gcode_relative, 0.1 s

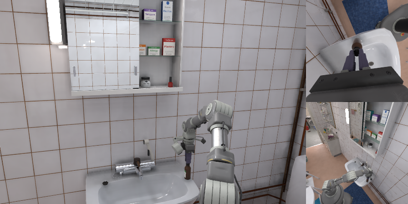R 303 -510 125, -1 -2 -100, -56 83 -1, 15. Camera -65 647 784, 46 -86 -24, -88 -47 2

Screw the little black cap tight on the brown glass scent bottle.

G91 G1 X0.0 Y0.1 Z0.0 A-0.5 B0.0 C-11.1 S15.4
